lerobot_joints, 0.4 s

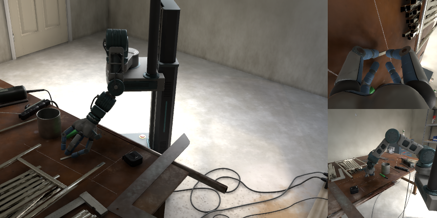R joints -68 -18 56 95 36 4 94, 355 629 34, 61 29 -74, 78 -41 48, 33, tips 0 -26 158, 26 0 157, 0 26 157, -26 0 157. Torso joints 535. Camera 235 1926 1002, -18 -84 -50, -98 17 7
{"j1.pos": -67.7, "j2.pos": -18.0, "j3.pos": 55.6, "j4.pos": 94.6, "j5.pos": 35.8, "j6.pos": 4.4, "j7.pos": 93.7, "grip.pos": 21, "thumb_x.pos": 0.0, "thumb_y.pos": -26.0, "thumb_z.pos": 157.6, "index_x.pos": 25.8, "index_y.pos": 0.0, "index_z.pos": 157.4, "middle_x.pos": 0.0, "middle_y.pos": 26.5, "middle_z.pos": 157.3, "ring_x.pos": -26.0, "ring_y.pos": 0.0, "ring_z.pos": 157.4, "t1.pos": 535.3}

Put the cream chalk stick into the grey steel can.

{"j1.pos": -67.6, "j2.pos": -17.8, "j3.pos": 56.7, "j4.pos": 93.8, "j5.pos": 35.2, "j6.pos": 4.4, "j7.pos": 93.8, "grip.pos": 21, "thumb_x.pos": 0.0, "thumb_y.pos": -26.2, "thumb_z.pos": 157.9, "index_x.pos": 26.0, "index_y.pos": 0.0, "index_z.pos": 157.7, "middle_x.pos": 0.0, "middle_y.pos": 26.6, "middle_z.pos": 157.9, "ring_x.pos": -26.8, "ring_y.pos": 0.0, "ring_z.pos": 157.7, "t1.pos": 535.3}
